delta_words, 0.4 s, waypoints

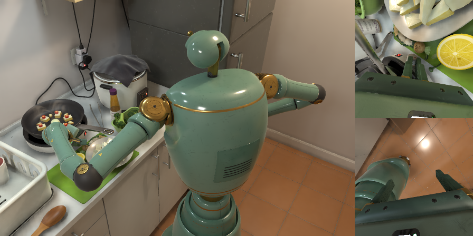R 392 1158 1252, 0 100 0, 91 0 41, 110. L -424 963 1050, 13 77 62, -45 60 -66, 9. Base. Camera 1869, 1 61 79, 100 -1 0

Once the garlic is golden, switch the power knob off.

R right 0 L left 3 down 5 near 3 tipaway 0 open 1 B500500500
